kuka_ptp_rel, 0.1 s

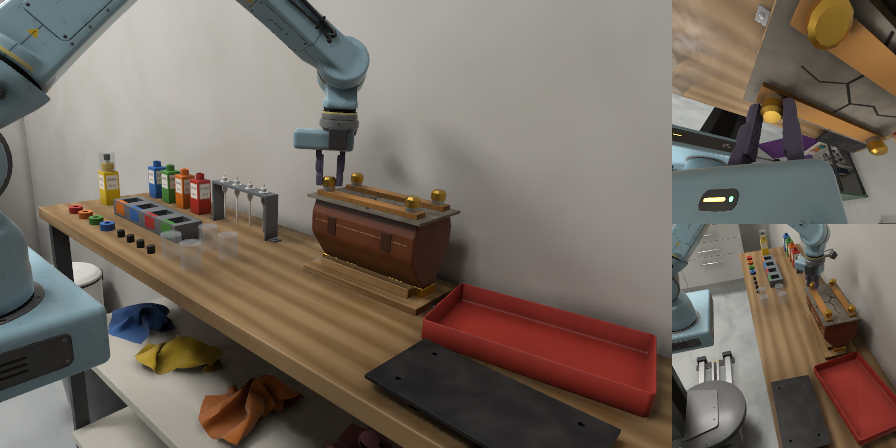R joints -7 40 -26 92 3 63 96, 605 -92 186, 0 0 -100, 65 -76 0, 24. Torso joints 540. Base. Camera -27 -654 350, 72 63 -28, 67 -74 5

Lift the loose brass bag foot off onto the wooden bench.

PTP_REL {A1 1.73, A2 -0.34, A3 3.25, A4 -0.22, A5 -2.86, A6 -0.51, A7 -10.12}
GRIP(0.0)
